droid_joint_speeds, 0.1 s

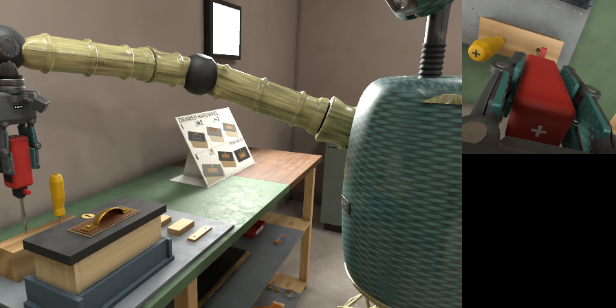R joints 109 10 80 58 109 94 -106, 913 53 1059, 1 1 -100, 45 89 1, 42. Torso joints 524. Base. Camera 449 764 1257, 2 -97 -24, -100 -2 1

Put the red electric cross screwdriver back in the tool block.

[-0.04, 0.04, -0.02, 0.10, -0.02, -0.07, 0.05, 0.73, 0.000, 0.000, 0.000, 0.00]
